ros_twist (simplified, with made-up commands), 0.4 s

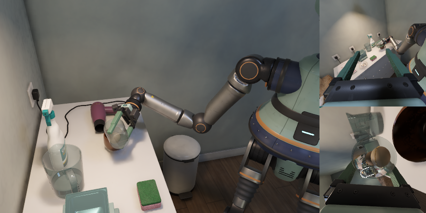R 400 -585 117, 94 20 -27, -32 28 -91, 75. L 326 69 426, 15 -98 -14, -98 -12 -16, 80. Camera 963 -95 729, -74 -41 -54, -50 86 3

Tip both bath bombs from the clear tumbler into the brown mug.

right_twist: {linear: {x: -0.008, y: -0.010, z: 0.018}, angular: {x: 0.24, y: -0.17, z: 0.00}}
right_gripper: {position: 0.064}
left_twist: {linear: {x: 0.000, y: 0.000, z: 0.000}, angular: {x: 0.00, y: 0.00, z: 0.00}}
left_gripper: {position: 0.080}
